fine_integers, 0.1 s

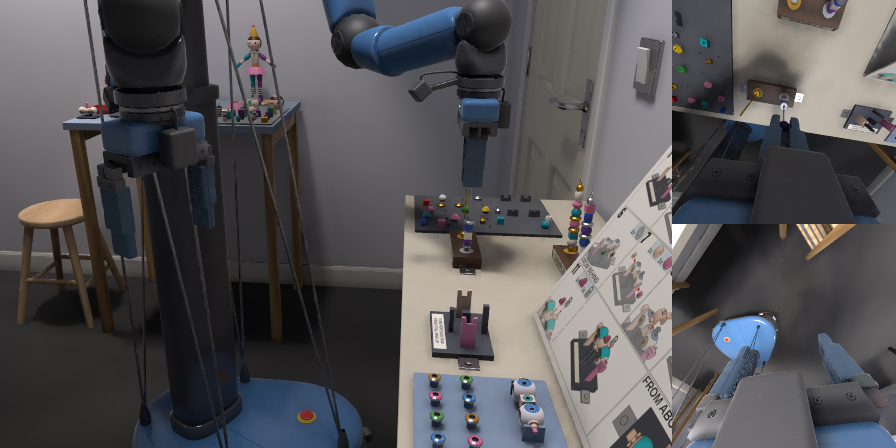R 373 -410 167, 0 0 -100, 0 -100 0, 94. L 519 46 144, 0 0 -100, 51 -86 0, 13. Base. Camera 887 -777 403, -57 74 -36, 80 61 -1
37266,-41026,16740,-31414,1,4,9400,51874,4598,14400,-30289,-8312,-5,1334,0,0,0

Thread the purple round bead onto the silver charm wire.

37262,-41005,16767,-31416,1,3,9400,51925,4654,12930,-30299,-8315,-24,0,0,-14,-1
